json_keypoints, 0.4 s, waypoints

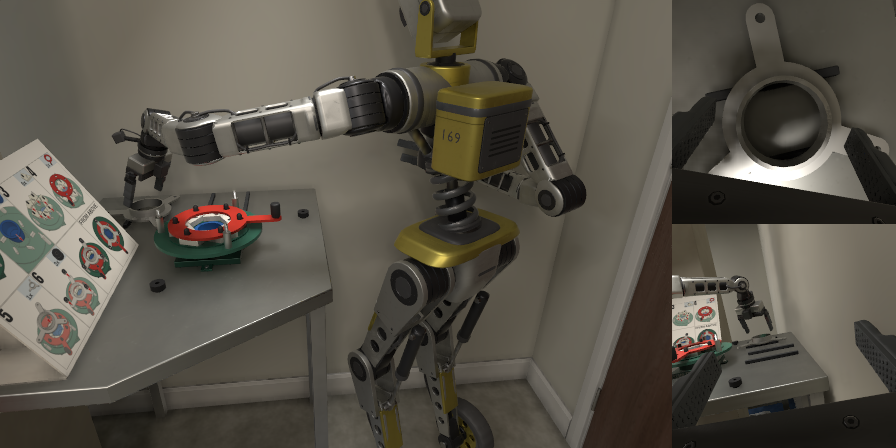R 256 -110 138, 60 76 24, 78 -63 5, 110. L 559 522 67, 33 23 -92, 57 -82 0, 106. Base. Camera -626 771 514, 72 -53 -44, -59 -80 -1
{"right": {"points": [183.6, -201.7, 108.8, 205.3, -69.5, 135.0, 306.2, -151.3, 141.3]}, "left": {"points": [519.4, 494.5, 177.5, 594.6, 470.2, 67.3, 522.4, 573.6, 67.5]}, "base": [0.0, 0.0, 0.000]}

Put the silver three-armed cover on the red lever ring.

{"right": {"points": [183.6, -201.6, 108.8, 205.3, -69.5, 135.0, 306.2, -151.2, 141.4]}, "left": {"points": [523.7, 493.7, 144.3, 598.1, 468.8, 33.7, 525.9, 572.3, 33.9]}}
